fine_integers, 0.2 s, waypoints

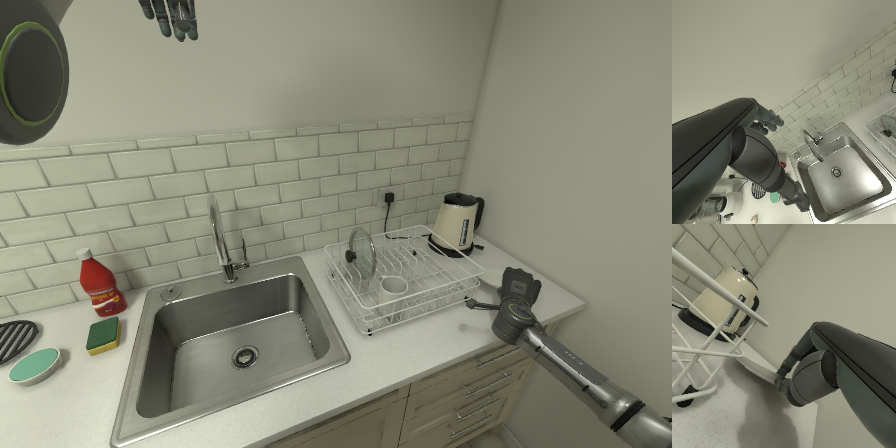R 576 -782 238, 40 -58 -71, 40 -58 70, 0, tips 18 45 146, 21 59 147, 8 52 77, -11 49 70, -25 48 63. L 710 -24 894, 0 0 -100, -100 0 0, 114, tips 18 13 147, 25 -124 148, 5 -124 149, -15 -125 145, -33 -123 122. Camera 141 -39 842, 81 -33 -49, -37 -93 0
57575,-78157,23808,22711,7114,2965,0,1805,4532,14586,2052,5853,14692,775,5223,7742,-1129,4855,6958,-2506,4769,6279,70993,-2379,89393,-22204,22218,50,11420,1790,1259,14701,2510,-12408,14843,477,-12448,14910,-1493,-12512,14472,-3334,-12299,12237

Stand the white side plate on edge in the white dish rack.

58248,-79049,28322,24278,7621,2407,30,2144,7348,13291,2554,3206,13183,774,5275,7527,-1226,4928,6743,-2502,4856,6163,70986,-2352,89368,-22205,22225,56,11420,1790,1258,14702,2510,-12407,14843,477,-12448,14911,-1494,-12512,14472,-3334,-12298,12237
